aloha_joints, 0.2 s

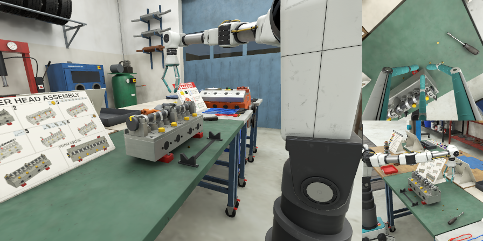R joints 108 48 -103 36 -82 96 -40, 667 -515 1016, -1 1 -100, -89 -45 0, 27, tips 0 -20 200, 17 10 200, -17 10 200. Torso joints 320. Base. Camera 49 368 1083, 53 -82 -23, -84 -54 -4
[1.877, 0.833, -1.803, 0.621, -1.436, 1.681, -0.696, 0.15, 0.000, -0.020, 0.200, 0.017, 0.010, 0.200, -0.017, 0.010, 0.200, 0.320, 0.000, 0.000, 0.000]

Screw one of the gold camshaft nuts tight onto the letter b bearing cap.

[1.875, 0.822, -1.801, 0.596, -1.438, 1.681, -0.763, 0.15, 0.000, -0.020, 0.200, 0.017, 0.010, 0.200, -0.017, 0.010, 0.200, 0.320, 0.000, 0.000, 0.000]
